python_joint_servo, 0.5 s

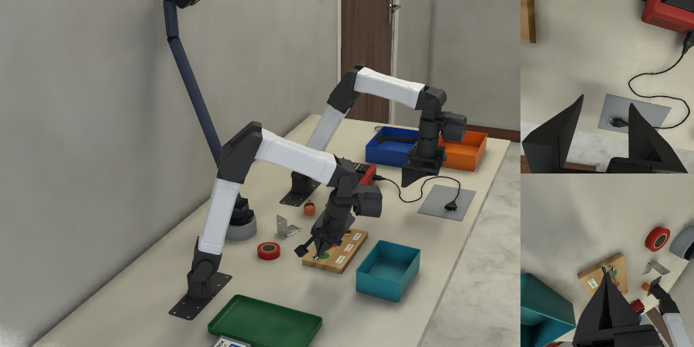R joints 29 18 97 72 61 -57, 295 -112 69, -33 37 -87, -93 3 36, 0. L joints 0 28 73 83 89 2, 398 295 111, -6 -1 -100, -3 100 -1, 75. Camera 860 -1421 975, -44 79 -43, 89 46 -5
right.servo_j([0.510, 0.320, 1.690, 1.252, 1.070, -0.989])
right.gripper.move(0.000)
left.servo_j([0.004, 0.488, 1.268, 1.442, 1.558, 0.034])
left.gripper.move(0.075)

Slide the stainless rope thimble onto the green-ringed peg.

right.servo_j([0.471, 0.368, 1.802, 1.131, 1.068, -1.035])
